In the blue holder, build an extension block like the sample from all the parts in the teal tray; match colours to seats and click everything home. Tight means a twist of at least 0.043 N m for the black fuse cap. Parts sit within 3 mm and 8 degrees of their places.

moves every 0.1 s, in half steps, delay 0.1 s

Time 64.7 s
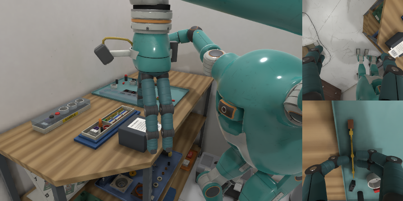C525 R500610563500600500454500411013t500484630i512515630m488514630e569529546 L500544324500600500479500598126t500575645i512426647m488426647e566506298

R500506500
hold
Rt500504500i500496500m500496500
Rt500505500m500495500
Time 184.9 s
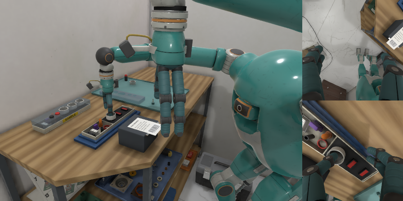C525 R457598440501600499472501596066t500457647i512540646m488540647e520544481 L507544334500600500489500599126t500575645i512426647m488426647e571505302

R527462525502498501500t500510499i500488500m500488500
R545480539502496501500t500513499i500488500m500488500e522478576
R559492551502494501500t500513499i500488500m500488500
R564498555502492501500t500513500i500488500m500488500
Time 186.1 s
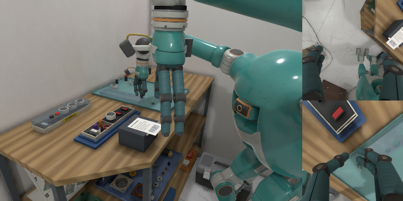C525 R493592471494600503458495591013t500485644i512515646m488514646e541535525 L507544334500600500489500599126t500575645i512426647m488426647e571505302

R558504550502492501500
R550506543502494501500m500501500
R542510537502496501500
R534514531
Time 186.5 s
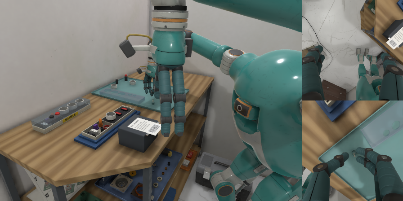C525 R505594481492600504454493588016t500483645i512516647m488516647e554534535 L507544334500600500489500599126t500575645i512426647m488426647e571505302

R523518521
R512522508
R504520502
hold
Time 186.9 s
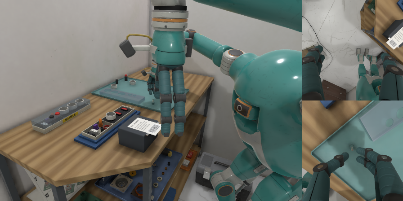C525 R509598484492600505453492588016t500483645i512516647m488516647e560533539 L507544334500600500489500599126t500575645i512426647m488426647e571505302

hold
hold
R498510499
R498518499
R501524498
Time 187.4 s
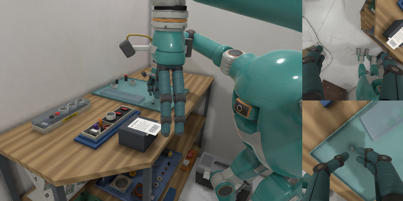C525 R509599484492600505453492588016t500483645i512516647m488516647e560534539 L507544334500600500489500599126t500575645i512426647m488426647e571505302

R501524498
R500520500
R500514500
hold
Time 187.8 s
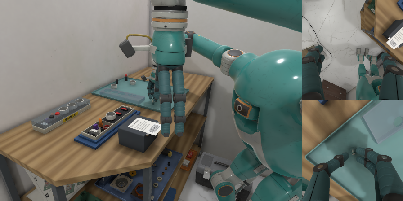C525 R509604484493600505453492588016t500483645i512516647m488516647e559535539 L507544334500600500489500599126t500575645i512426647m488426647e571505302

R500502500
Rt500504500i500495500m500496500
Rt500505500m500495500
Rt500505500i500494500m500495500
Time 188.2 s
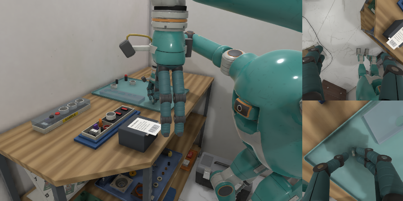C525 R509605484493600505453492588015t500484645i512516647m488515647e559536539 L507544334500600500489500599126t500575645i512426647m488426647e571505302

Rt500505500i500494500m500495500
Rt500505500i500494500m500495500
Rt500505500i500494500m500495500
Rt500505500m500495500
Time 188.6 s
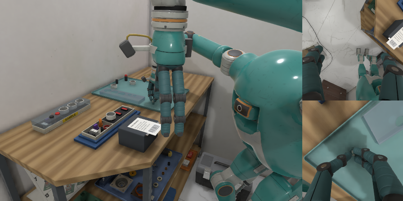C525 R509605484493600505453492588002t500490645i512508647m488509647e559536539 L507544334500600500489500599126t500575645i512426647m488426647e571505302

Rt500503499i500497499m500498499
Ri500498498
Rt500504498i500496498m500497499
hold
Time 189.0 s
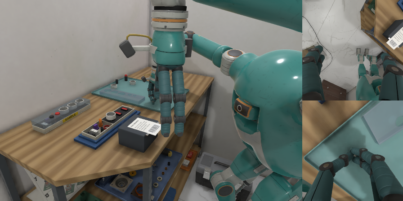C525 R509605484493600505453492588000t500493645i512505646m488506646e559536539 L507544334500600500489500599126t500575645i512426647m488426647e571505302

hold
R500492500
R500482500
R500470500
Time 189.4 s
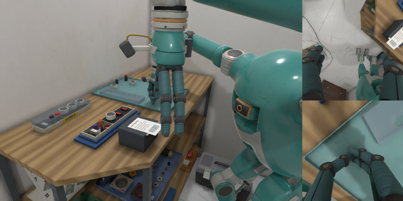C525 R509604484493600505453492588000t500495645i512502645m488504646e559535539 L507544334500600500489500599126t500575645i512426647m488426647e571505302

R500460500
R500454500
R500458500
R499474502i500498500m500498499
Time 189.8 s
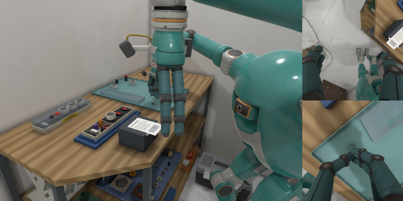C525 R509596484492600504453492588000t500495645i512503646m488505646e560534539 L507544334500600500489500599126t500575645i512426647m488426647e571505302

Rt500503499
Rt500504499i500497499m500497499
Rt500502499i500499499m500498499
Rt500502499
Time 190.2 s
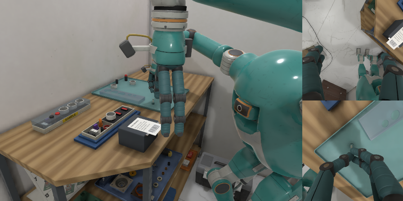C525 R509593484493600505453493588000t500495645i512503646m488504646e560533539 L507544334500600500489500599126t500575645i512426647m488426647e571505302

B501499505
B502495517
B503490532
B505486547
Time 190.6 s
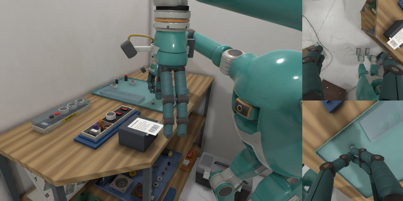C525 R507593482492600504451492587000t500495645i512503646m488504646e557533538 L509544332500600500487500599126t500575645i512426647m488426647e573505301

B507483559
B508481567
B508480570
B508480569
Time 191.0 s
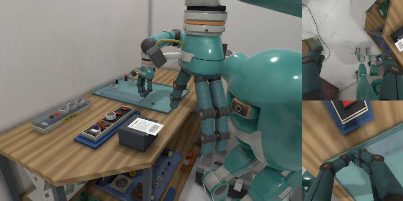C525 R492593465492600503436493576000t500495645i512503646m488504646e527533528 L522544318500600500468500595126t500575645i512426647m488426647e594505300

B508481564
B506484555
B505488542
B503492527
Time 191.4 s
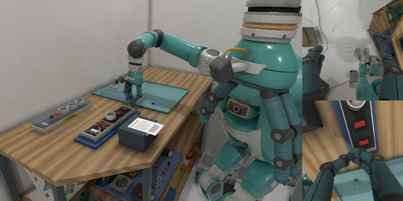C525 R481593447492600501423493563000t500495645i512503646m488504646e506533516 L537544308500600500451500587126t500575645i512426647m488426647e610505302

B501497511
hold
hold
hold
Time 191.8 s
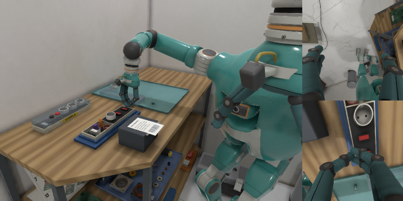C525 R479593443491600501421493561000t500495645i512503646m488504646e503533514 L540544306500600500449500586126t500575645i512426647m488426647e612505303

R500500500
hold
hold
hold
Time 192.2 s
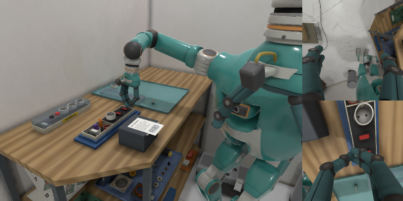C525 R480593443491600501421493561000t500495645i512503646m488504646e504533514 L540544306500600500449500586126t500575645i512426647m488426647e612505303

R492496489
R481490477499502502500
R470484462496506503500
R459482452494510504500
